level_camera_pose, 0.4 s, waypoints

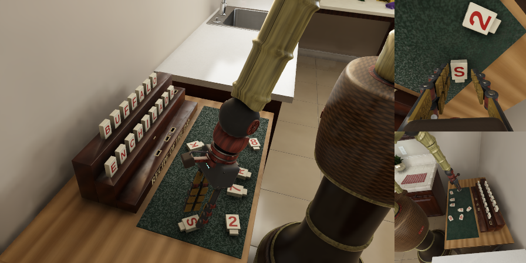R 32 593 462, -25 96 -11, 39 0 -92, 42. Camera 645, 3 60 80, 100 -5 0
R508648366475596489539500408042

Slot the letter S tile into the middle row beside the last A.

R508652366475596489538500408042
